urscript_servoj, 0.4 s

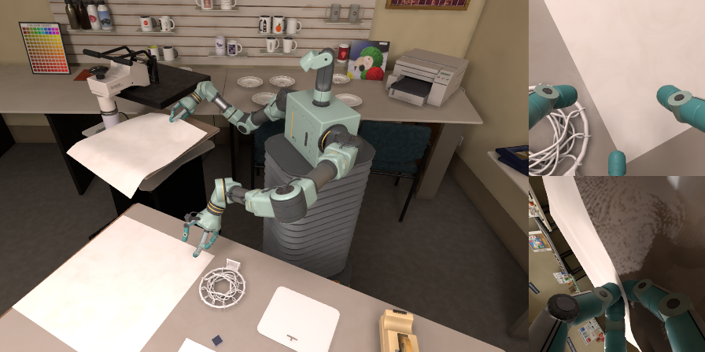R joints 18 43 42 88 96 -103 -134, 508 -611 203, 84 15 -52, -46 71 -54, 0, tips 0 -5 147, 9 7 149, -7 2 149. L joints 94 33 -112 105 76 -82 -121, 604 184 119, 53 12 -84, 59 -77 27, 80, tips 0 48 147, 41 -23 147, -42 -24 147. Torso joints 325. Base. Camera 722 996 1054, -33 -72 -61, -91 41 2
servoj([0.3201, 0.7574, 0.7304, 1.5298, 1.6715, -1.8048, -2.3411]) # right
rq_move(255) # right
set_thumb([0.000, -0.005, 0.147]) # right
set_index([0.009, 0.007, 0.149]) # right
set_middle([-0.007, 0.002, 0.149]) # right
servoj([1.6409, 0.5828, -1.9564, 1.8259, 1.3308, -1.4382, -2.1148]) # left
rq_move(112) # left
set_thumb([0.000, 0.048, 0.147]) # left
set_index([0.041, -0.023, 0.147]) # left
set_middle([-0.042, -0.024, 0.147]) # left
set_torso([0.325])
set_base([0.000, 0.000, 0.0000])

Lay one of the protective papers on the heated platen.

servoj([0.1676, 0.8180, 0.9161, 1.4877, 1.8261, -1.8777, -2.4043]) # right
rq_move(224) # right
set_thumb([0.000, 0.012, 0.137]) # right
set_index([-0.015, -0.009, 0.132]) # right
set_middle([0.018, -0.010, 0.132]) # right
servoj([1.6406, 0.5827, -1.9562, 1.8242, 1.3313, -1.4375, -2.1163]) # left
set_thumb([0.000, 0.048, 0.146]) # left
set_middle([-0.042, -0.025, 0.147]) # left
